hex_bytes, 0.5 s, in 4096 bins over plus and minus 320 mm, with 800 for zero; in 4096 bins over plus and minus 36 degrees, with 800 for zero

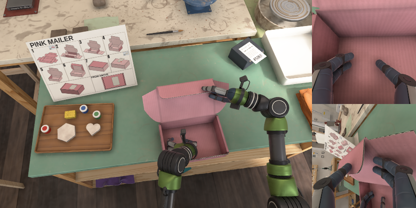R 196 788 435, -72 51 48, 61 79 7, 46, tips 0 -36 148, 12 28 147, -12 26 147. L 75 945 275, -12 83 54, 99 9 8, 49, tips 0 34 145, 12 -30 147, -12 -34 147. Base. Camera 1828, -3 90 44, 100 3 0

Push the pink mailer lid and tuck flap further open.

8057EF7FB80F80C7F9AF880082D7F08007F57FB8008008008457FC7BE7F88457D4A758007F37FF80080080080080F7FC800800800
